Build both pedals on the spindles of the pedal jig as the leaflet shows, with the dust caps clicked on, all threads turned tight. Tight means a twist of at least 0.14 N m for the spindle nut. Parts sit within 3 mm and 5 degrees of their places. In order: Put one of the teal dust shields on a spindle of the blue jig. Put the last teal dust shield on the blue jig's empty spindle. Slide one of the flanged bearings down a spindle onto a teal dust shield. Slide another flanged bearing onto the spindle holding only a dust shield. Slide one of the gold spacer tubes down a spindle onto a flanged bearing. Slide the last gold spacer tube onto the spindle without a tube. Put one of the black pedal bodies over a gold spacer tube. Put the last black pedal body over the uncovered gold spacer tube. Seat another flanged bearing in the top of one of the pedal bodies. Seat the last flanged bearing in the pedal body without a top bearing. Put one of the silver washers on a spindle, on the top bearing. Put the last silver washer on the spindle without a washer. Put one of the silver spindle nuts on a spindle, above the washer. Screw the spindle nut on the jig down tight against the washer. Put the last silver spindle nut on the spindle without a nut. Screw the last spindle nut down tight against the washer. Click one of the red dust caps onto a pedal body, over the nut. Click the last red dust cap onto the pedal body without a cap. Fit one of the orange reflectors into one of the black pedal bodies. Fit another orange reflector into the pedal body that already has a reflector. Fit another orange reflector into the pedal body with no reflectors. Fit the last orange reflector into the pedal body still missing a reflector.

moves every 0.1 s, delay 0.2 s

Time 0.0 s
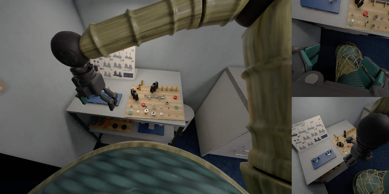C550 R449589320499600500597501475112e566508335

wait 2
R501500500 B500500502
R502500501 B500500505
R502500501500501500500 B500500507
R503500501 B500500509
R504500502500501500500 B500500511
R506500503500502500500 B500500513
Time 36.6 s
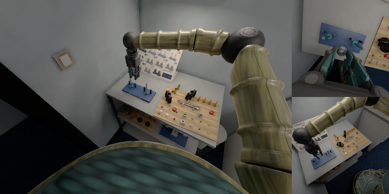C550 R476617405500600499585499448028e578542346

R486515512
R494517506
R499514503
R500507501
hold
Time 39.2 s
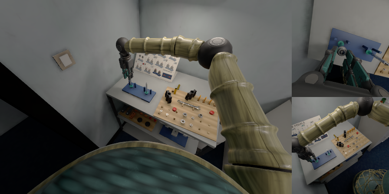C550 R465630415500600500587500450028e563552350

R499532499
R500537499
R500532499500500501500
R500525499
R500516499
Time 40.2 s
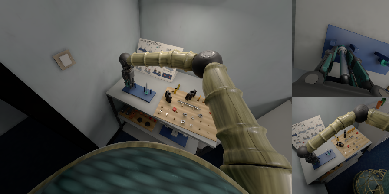C550 R465652415500600500587500450028e562564351

hold
hold
hold
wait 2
R500494500
R500487500
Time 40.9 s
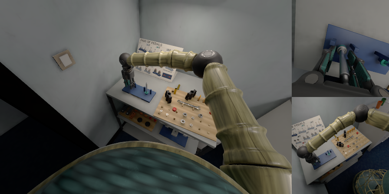C550 R465652414500600500587500450038e562564351

R500476500
R500467500
R500457500
R500451500
R502450498
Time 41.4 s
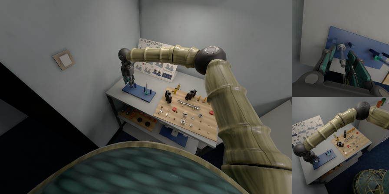C550 R465642415500600500587500450038e563558351

R505455497499500500505
R513465493
R522478489
R532492484500499500500
R540503479500498499500
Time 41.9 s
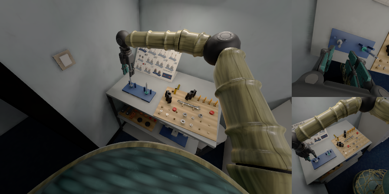C550 R468618413500600500587500450043e568545348

R544509477
R545511476499499500500
R546512476499498500500
R546512476
R546512475499499500500
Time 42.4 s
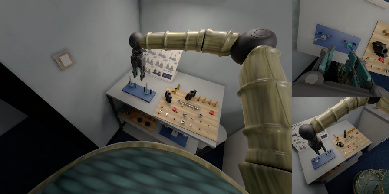C550 R489618401500600501588500452043e591542342

R545512475499499500500e545507480
R545512476499498500500
R546513476
R546512476499499499500
R545512475499499499500
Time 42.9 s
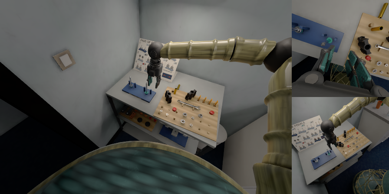C550 R514625388499600501589501455043e617544331

R545511476499498500500
R546512476e541509467
R545511476500499500500e538509466
R545512475500499499500e537508464
R545511476499498499500
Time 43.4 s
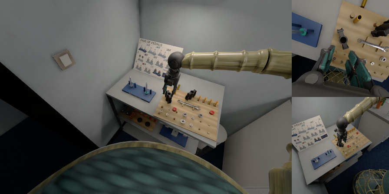C550 R539631374499600500590501457043e640546314

R545511476
R545511476499499500500
R545512475500498500500
R545512476e528512456
R544511476499499499500e526514456
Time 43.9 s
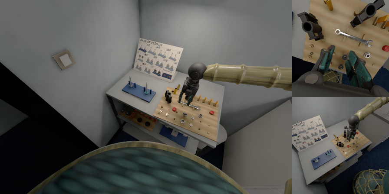C550 R564638360499600500591501459043e659551293

R542511477499498499500
R538513480
R527518485
R517521491
R508519496
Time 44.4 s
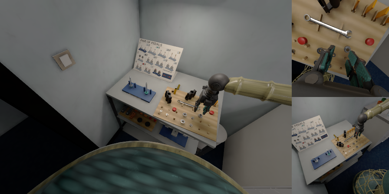C550 R588645348499600500593501462043e672557268

R502514499
hold
R499502500
R499500500
hold
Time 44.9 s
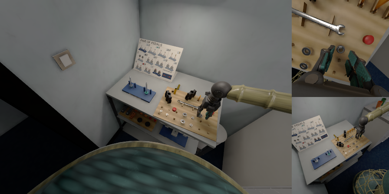C550 R593654345500600500593500462043e674560265

hold
hold
R499499500
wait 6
R498503499500498500500
R498507498500497500500
R498511499500498500500
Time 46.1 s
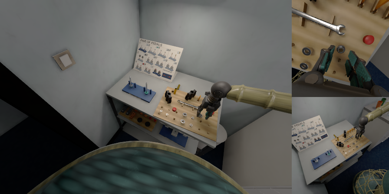C550 R593654345500600500593500462043e674560265

R499513499500499500500
R499512499500499500500
R499509500
hold
hold
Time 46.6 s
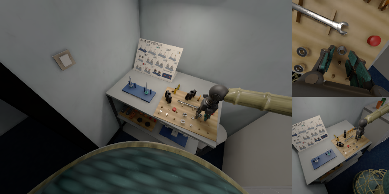C550 R592659344500600500594500466043e673562266

hold
R500500499500500500474
hold
hold
hold
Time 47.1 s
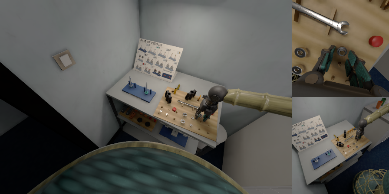C550 R592661344500600500594500466033e673563267

hold
hold
R499494500e501500498
R499487500e502499495
R499476501
R497466502
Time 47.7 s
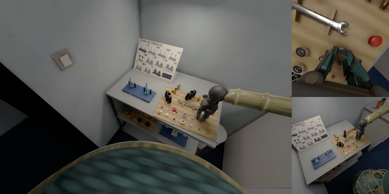C550 R592659344500600500594500466027e673563266

R489461506
R479463511
R469470517500502500500
R460478521500503500500e481488540
R456484523500503500500
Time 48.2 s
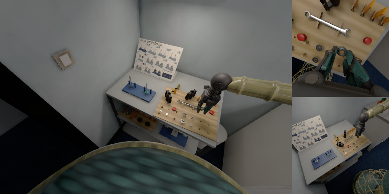C550 R586640348500600500594500465027e672555268

R454488524500502500500
R454488524500502500500
R454487524500503500500e470490542
R454487524501503501500e468493540
R454488524501502501500e467493538
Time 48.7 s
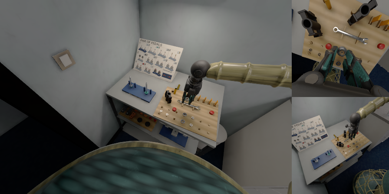C550 R562632361501600499592499461027e658548292

R454487524501502500500e465492537
R454487524500502500500
R454487524501502501500
R454488523501503501500
R454488523
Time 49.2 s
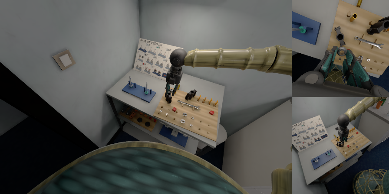C550 R536625374500600499590499456027e639543314

R454487524501502500500
R454487524501503500500e459498526
R455488523e459499524
R461491521500502500500
R466494518501502500500
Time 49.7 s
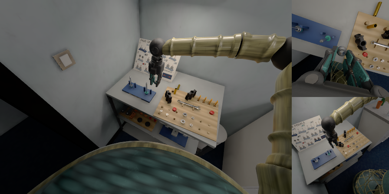C550 R511618388500600499588500452027e616540330

R476505512
R485514507
R494516503
R499513501
R500507500
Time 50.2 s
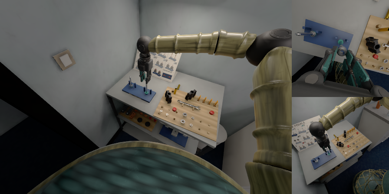C550 R497620395500600500587500450027e600541339

hold
hold
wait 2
R501500499
hold
hold
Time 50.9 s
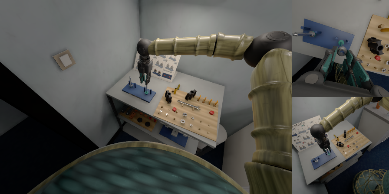C550 R497623395500600500587500450027e600543339

hold
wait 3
R500504500
R500508500
R499510500
R499511500
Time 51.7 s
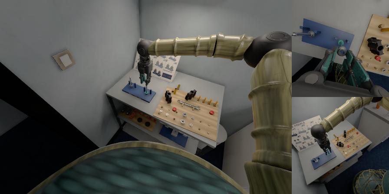C550 R497625395500600500587500450027e600543339

R500511499
R500512499
R500518500
R499527499
R499534498
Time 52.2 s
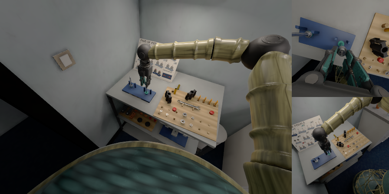C550 R497630396500600501587500450027e600545340

R499537498
R499532498
R499525498
R499517498
R499510498
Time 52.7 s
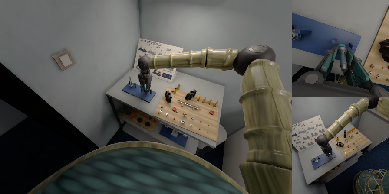C550 R497648395501600500587500450027e598554342

hold
R499501498
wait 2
R499500498499501501511
hold
R499500499500500500500
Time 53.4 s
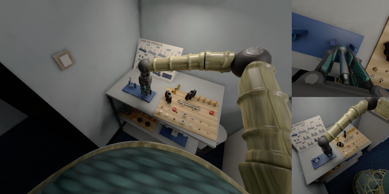C550 R497652395500600501587500450027e598557343

hold
hold
hold
R500495500
R500488500
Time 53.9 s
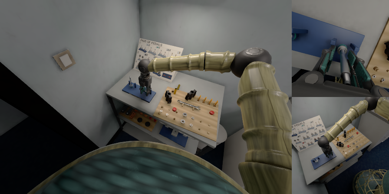C550 R497652395500600500586500450038e598557343

R500478500
R500468500e504485496
R500458500e504481495
R500453500
R503454500
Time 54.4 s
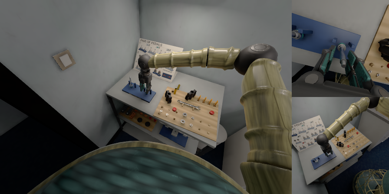C550 R497640395500600500586500450038e600550341

R507460501499500500494
R516471503
R524483504
R534497505
R542507507
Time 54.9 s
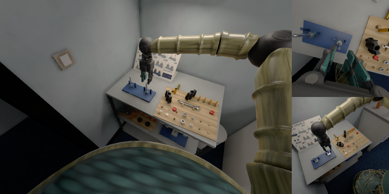C550 R501620396500600500587500450032e603541337

R547513508
R548515508
R548516508
R547515508
R547515508e527512484
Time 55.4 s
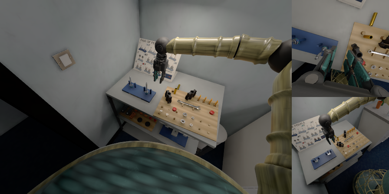C550 R524623399499600500587500450032e618543330

R547515508e526513484
R545515507
R540516506
R528520505
R517523503
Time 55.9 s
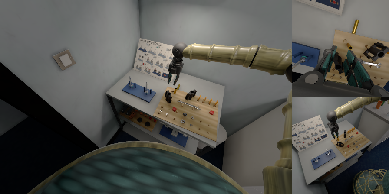C550 R550632404499600500587501450032e633550321

R508520501
R502513500
R499506500
hold
hold
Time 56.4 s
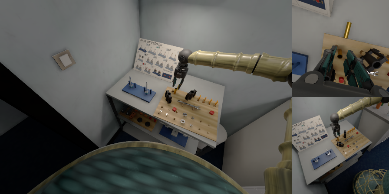C550 R559642405499600500587500450032e636555319

hold
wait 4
R502504500
R503510500
R502517500
R500520500
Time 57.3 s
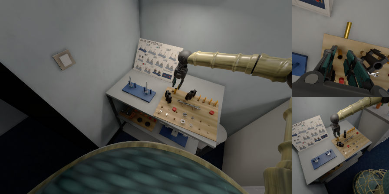C550 R560644405500600500587500450032e637556319

R499517500
R500510500
R500504500
hold
hold
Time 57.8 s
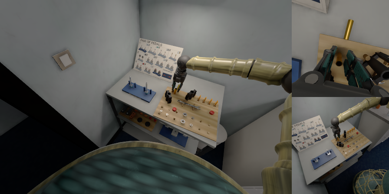C550 R560652405500600500587500450032e636559320

R500500500500500500476
hold
hold
hold
hold
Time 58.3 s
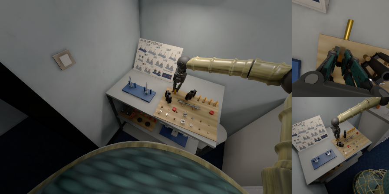C550 R560652405500600500587500450017e636560320

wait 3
R499494500
R499487500
R499477500
R497467500e501487497
R489461502
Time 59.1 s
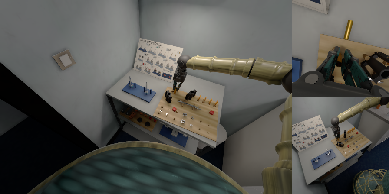C550 R560650405500600500587500450017e636558320

R479462503
R467468506
R458477507
R453482508
R451485508
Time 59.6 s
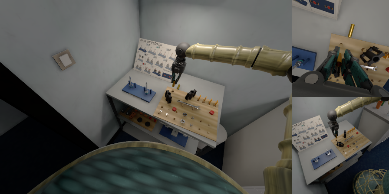C550 R551631407500600500587500450017e632549322

R450486508
R450486508
R450486508
R450486508e462497518
R450486508e461498517
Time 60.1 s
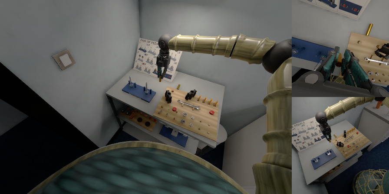C550 R524622411500600499586500450017e612545334

R451487507e459497516
R450486507
R450486508
R451486508
R452486507
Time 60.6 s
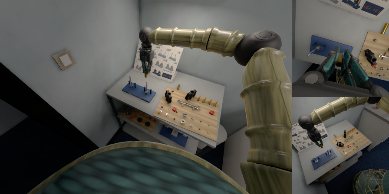C550 R497615416500600499587500450017e590543343

R457489507
R465495506
R476505503
R485514502
R493516501
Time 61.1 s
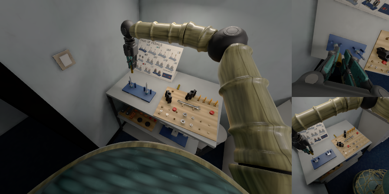C550 R473609420500600499587500450017e567542348

R498512500
R500506499
hold
R500500500
hold
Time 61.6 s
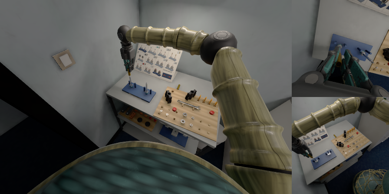C550 R469615421500600500587500450017e563545349

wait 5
R500504499
R499508499
R499511500
R500511500
R500513499
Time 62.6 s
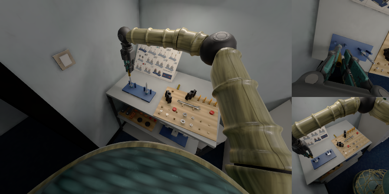C550 R468618421500600500587500450017e563547349

R500515499
R500527500
R501542501
R500540501
R499530499
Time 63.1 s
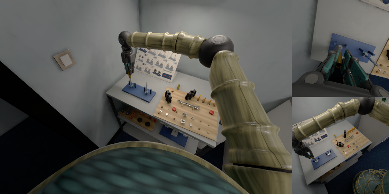C549 R468624421499600500586501450017e563551351

R499518498
R499511498
R499506499
hold
hold
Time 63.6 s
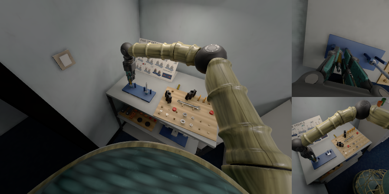C550 R469639421500600500586500450017e563558351

R498499498500500500510
hold
hold
hold
hold
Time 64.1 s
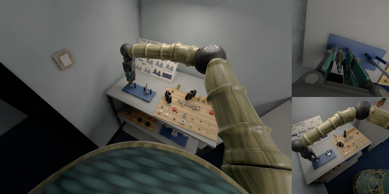C550 R468640421500600500587500450027e562558351

hold
hold
R500494500
R501486500
R501474500
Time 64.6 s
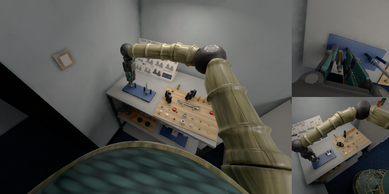C550 R468639421500600500586500450027e562558351

R501466500
R505465500
R511470498500500500503
R524482498502499499500
R535494497505499497500
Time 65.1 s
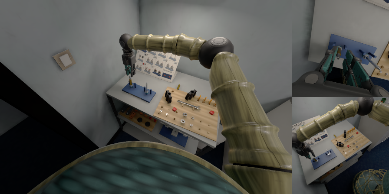C550 R470624421500600500587500450027e564551350

R545502496506499497500
R551506495506499497500
R554508495506499497500
R555508495506499496500
R554508494505499496500
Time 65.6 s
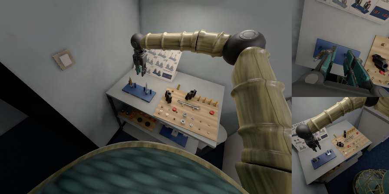C550 R493623418504599510587501452030e583544345

R554508494505499497500
R555508495506499496500
R554508495506499496500
R553508494506499496500
R554508495506498497500
